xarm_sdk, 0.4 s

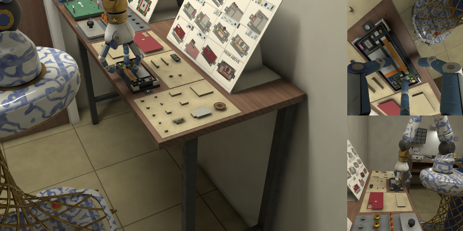R 373 40 834, 1 -6 -100, -50 87 -6, 62, tips 0 -39 142, 34 19 140, -34 18 142. Base. Camera 37 -980 1436, 35 72 -60, 89 -45 -2
arm.set_servo_cartesian([372.7, 39.5, 834.2, -176.6, -1.1, -150.1])
arm.set_gripper_position(369)
arm.move_thumb(0.0, -39.5, 142.1)
arm.move_index(33.7, 19.4, 140.4)
arm.move_middle(-33.5, 18.4, 142.3)
base.move(0.0, 0.0, 0.0)

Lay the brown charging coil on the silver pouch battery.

arm.set_servo_cartesian([372.5, 39.4, 838.7, -176.7, -1.6, -150.1])
arm.set_gripper_position(375)
arm.move_thumb(0.0, -38.5, 141.1)
arm.move_index(33.3, 19.8, 140.6)
arm.move_middle(-33.9, 20.2, 141.2)
